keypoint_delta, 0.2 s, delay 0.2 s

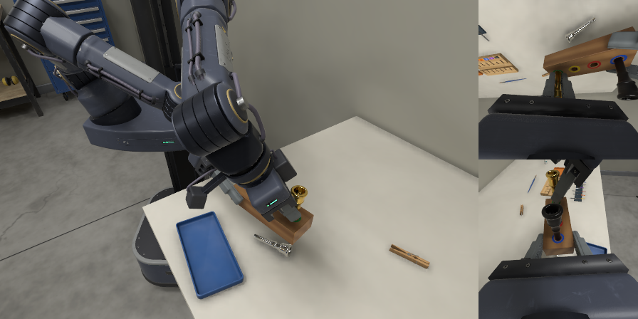R -1 392 407, 59 51 -62, -71 -4 -70, 56. L 66 367 330, 48 86 14, -25 -2 97, 12. Camera 544, -3 62 79, 100 5 0

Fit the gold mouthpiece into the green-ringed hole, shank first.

R500500500493498492508499507 L499502500494499525507500475
